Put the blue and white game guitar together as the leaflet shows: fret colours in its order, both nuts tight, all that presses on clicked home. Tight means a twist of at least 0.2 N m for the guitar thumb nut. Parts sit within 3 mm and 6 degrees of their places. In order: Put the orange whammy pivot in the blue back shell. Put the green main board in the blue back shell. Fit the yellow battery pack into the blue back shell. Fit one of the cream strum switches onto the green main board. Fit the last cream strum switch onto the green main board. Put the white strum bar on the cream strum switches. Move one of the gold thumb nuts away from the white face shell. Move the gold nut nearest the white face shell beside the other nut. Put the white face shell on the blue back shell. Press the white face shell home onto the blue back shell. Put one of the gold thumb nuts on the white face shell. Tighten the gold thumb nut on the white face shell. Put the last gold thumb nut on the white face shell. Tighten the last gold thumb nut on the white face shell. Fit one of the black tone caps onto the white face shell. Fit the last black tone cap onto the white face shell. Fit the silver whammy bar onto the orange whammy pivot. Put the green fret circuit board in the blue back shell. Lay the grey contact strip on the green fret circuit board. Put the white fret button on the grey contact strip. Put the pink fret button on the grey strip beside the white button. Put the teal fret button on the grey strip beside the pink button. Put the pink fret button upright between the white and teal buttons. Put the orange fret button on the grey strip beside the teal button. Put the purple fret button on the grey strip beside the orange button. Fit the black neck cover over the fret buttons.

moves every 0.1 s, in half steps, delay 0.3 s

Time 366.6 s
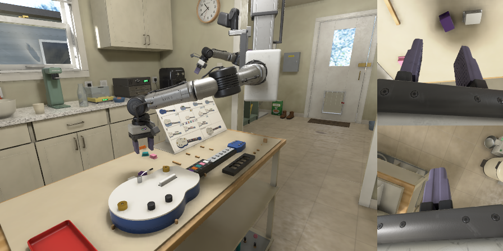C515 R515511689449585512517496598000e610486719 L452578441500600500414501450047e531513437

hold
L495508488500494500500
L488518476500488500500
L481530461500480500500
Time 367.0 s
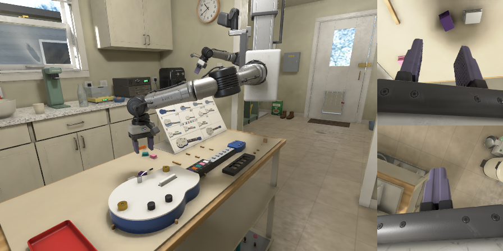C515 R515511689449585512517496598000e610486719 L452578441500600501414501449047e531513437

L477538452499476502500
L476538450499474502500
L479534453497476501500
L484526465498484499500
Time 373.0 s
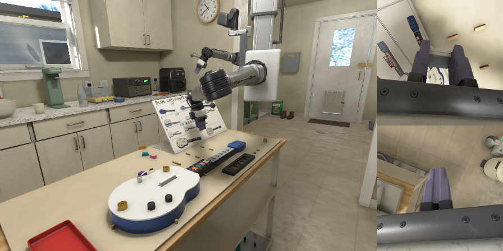C515 R515511689449585513517496598000e610486719 L515581523516598506533500406029e523516443

B500500503
B501500512
B502499526
B503498541
B504498553
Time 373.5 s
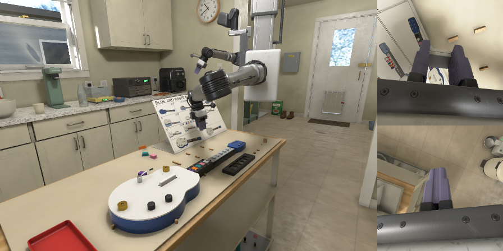C515 R514511688449585512516496599000e608486719 L516581523517598506534500406029e525516442

L500500500 B505498563
B505497569
B505496572
B505496571
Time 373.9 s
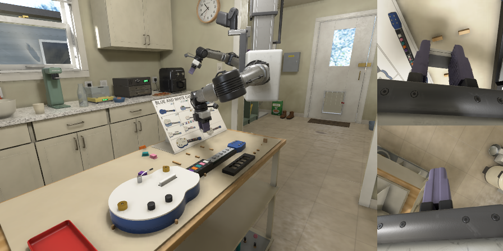C515 R495511673448585504500496600000e584486719 L523581510515598509548500413029e544516432

B505496568
B504496562
B503497553
B502498541
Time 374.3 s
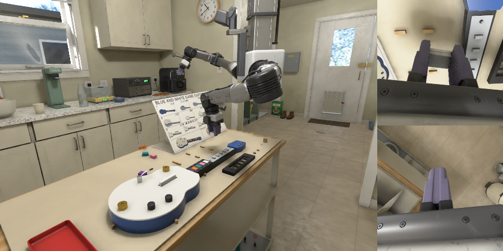C515 R473511649449585493479496598000e550486713 L536581495513598512566500425029e573516423

B501498527
B501499512
hold
hold
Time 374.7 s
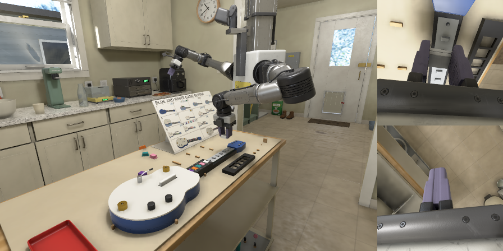C515 R464511633450585486467496594000e531486705 L545581488511598513575500434029e592516422

hold
hold
hold
L500514500
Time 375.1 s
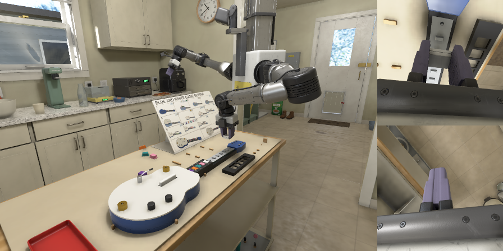C515 R463511632450585486466496594000e531486705 L545581488512598513575500434029e592516422

L503530499
L503542499
L501544498
L501534498
